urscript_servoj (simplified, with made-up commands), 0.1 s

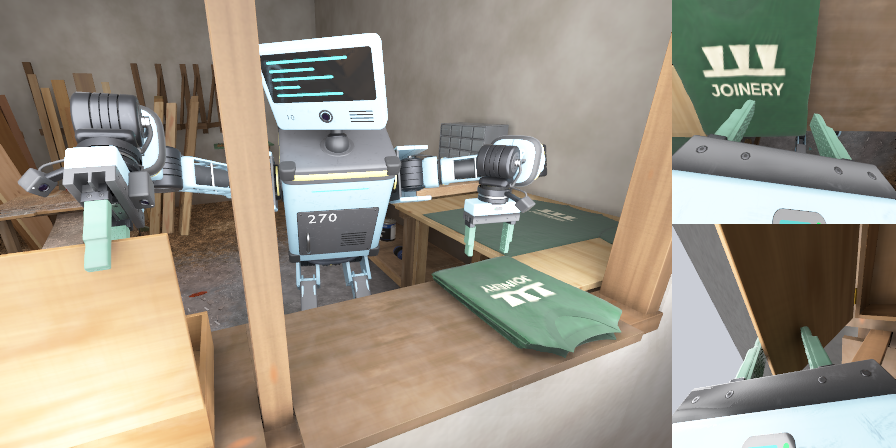R joints 141 37 -88 54 -90 66 -84, 765 -339 320, 69 15 -70, -69 -15 -71, 47. L joints 140 63 -95 116 103 -98 53, 446 310 148, 0 1 -100, -1 -100 -1, 78. Torso joints 351. Base. Camera 1113 -136 477, -93 12 -34, 14 99 -3
right: servoj([2.4631, 0.6508, -1.5338, 0.9434, -1.5646, 1.1504, -1.4697])
right: rq_move(146)
left: servoj([2.4383, 1.0995, -1.6502, 2.0267, 1.7925, -1.7071, 0.9215])
left: rq_move(73)
set_torso([0.351])
set_base([0.000, 0.000, 0.0000])

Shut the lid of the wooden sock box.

right: servoj([2.5177, 0.8124, -1.5688, 1.2163, -1.5753, 1.1774, -1.3490])
left: servoj([2.4388, 1.1001, -1.6499, 2.0281, 1.7925, -1.7076, 0.9222])
set_base([0.000, 0.000, 0.0001])
